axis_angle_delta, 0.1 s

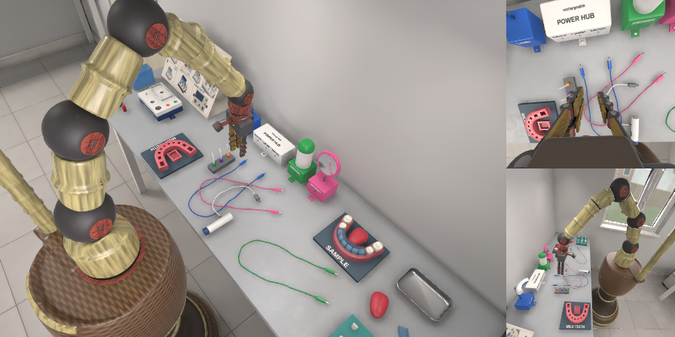R 581 11 155, 6 8 -99, -29 -95 -10, 29. Base. Camera -62 -552 1066, 51 39 -77, 63 -78 2

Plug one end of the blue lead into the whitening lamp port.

position: 2.3 2.6 -1.7; rotation: -0.45 -0.16 0.88 10.8
base: 0.0 0.0 0.0
